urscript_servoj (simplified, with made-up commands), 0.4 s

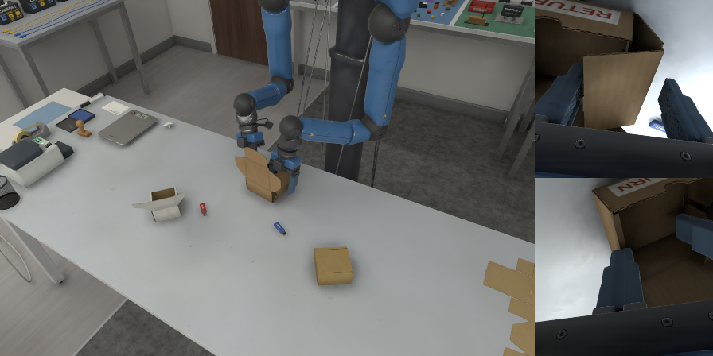R joints -16 -13 125 15 -91 20, 389 -66 73, 26 35 -90, -3 94 35, 0. L joints -29 -7 119 -5 -101 30, 387 62 55, 21 -3 -98, -2 100 -3, 78. Torso joints 636. Base. Camera 1105 704 992, -52 -51 -68, -66 75 -6
right: servoj([-0.2804, -0.2256, 2.1813, 0.2657, -1.5915, 0.3542])
right: rq_move(255)
left: servoj([-0.5121, -0.1228, 2.0835, -0.0807, -1.7597, 0.5176])
left: rq_move(44)
set_torso([0.636])
set_base([0.000, 0.000, 0.0000])

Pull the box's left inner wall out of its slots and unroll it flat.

right: servoj([-0.2907, -0.2273, 2.1505, 0.2523, -1.5674, 0.3552])
left: servoj([-0.5063, -0.1162, 2.0784, -0.0772, -1.7675, 0.5128])
left: rq_move(209)
set_torso([0.635])
set_base([0.000, 0.000, 0.0002])
